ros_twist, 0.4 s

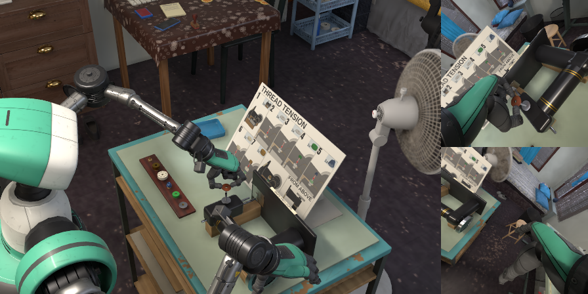R 407 -436 350, 0 0 -100, 100 0 0, 96, tips 15 -12 123, 21 106 124, 4 106 125, -13 107 122, -28 104 102. L 544 0 170, 0 -1 -100, -94 34 0, 12, tips 17 -27 106, 18 -64 108, 6 -44 64, -10 -42 57, -22 -41 52. Base. Camera -6 -906 1222, 38 66 -65, 87 -50 0

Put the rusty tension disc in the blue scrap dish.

right_twist: {linear: {x: 0.000, y: 0.000, z: 0.000}, angular: {x: 0.00, y: 0.00, z: 0.00}}
right_gripper: {position: 0.096}
right_thumb: {thumb_x: 0.000, thumb_y: 0.000, thumb_z: 0.000}
right_index: {index_x: 0.000, index_y: 0.000, index_z: 0.000}
right_middle: {middle_x: 0.000, middle_y: 0.000, middle_z: 0.000}
right_ring: {ring_x: 0.000, ring_y: 0.000, ring_z: 0.000}
right_little: {little_x: 0.000, little_y: 0.000, little_z: 0.000}
left_twist: {linear: {x: 0.036, y: 0.090, z: 0.047}, angular: {x: -0.01, y: 0.01, z: 0.12}}
left_gripper: {position: 0.008}
left_thumb: {thumb_x: 0.000, thumb_y: 0.000, thumb_z: 0.000}
left_index: {index_x: 0.000, index_y: 0.000, index_z: 0.000}
left_middle: {middle_x: 0.000, middle_y: 0.000, middle_z: 0.000}
left_ring: {ring_x: 0.000, ring_y: 0.000, ring_z: 0.000}
left_little: {little_x: 0.000, little_y: 0.000, little_z: 0.000}
cmd_vel: {linear: {x: 0.000, y: 0.000}, angular: {z: 0.000}}
